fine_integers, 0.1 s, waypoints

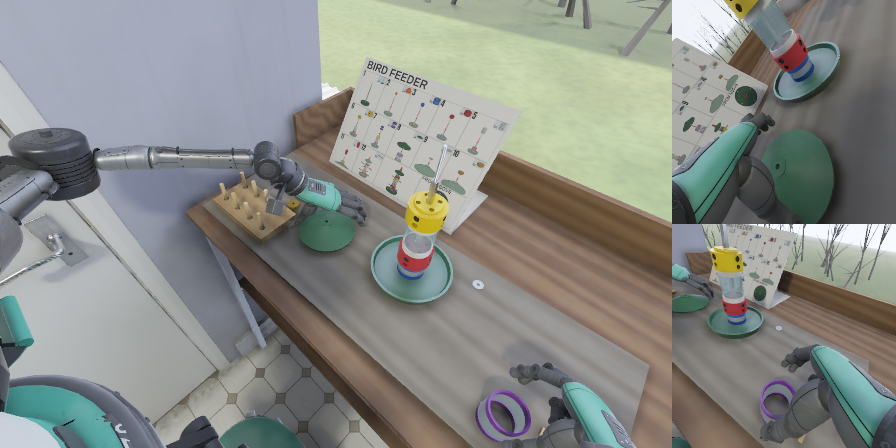R 443 -267 1035, -11 45 -88, 97 25 0, 83, tips 15 -2 125, 24 96 125, 6 96 125, -10 40 66, -22 39 60. L 543 204 974, 5 2 -100, -71 71 -2, 96, tips 15 36 106, 21 -129 107, 4 -131 108, -13 -130 104, -31 -125 83. Base. Camera 200 -159 1538, 48 47 -74, 69 -73 -1
44326,-26666,103517,-16690,-21599,-4158,8342,1496,-237,12471,2358,9600,12534,647,9610,12535,-991,3994,6587,-2153,3863,5975,54295,20382,97356,-11835,28532,-7,9600,1478,3636,10612,2131,-12945,10706,399,-13051,10788,-1254,-13041,10423,-3097,-12509,8331,0,0,0

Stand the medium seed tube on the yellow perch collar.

44334,-26585,100398,-16578,-21598,-4044,6948,1507,286,12474,2354,8713,12530,643,8729,12535,-995,4085,6548,-2131,3860,5983,54311,20411,97372,-11836,28534,-6,9600,1534,3628,10685,2118,-12932,10691,394,-13052,10782,-1252,-13057,10413,-3093,-12523,8328,0,60,-3
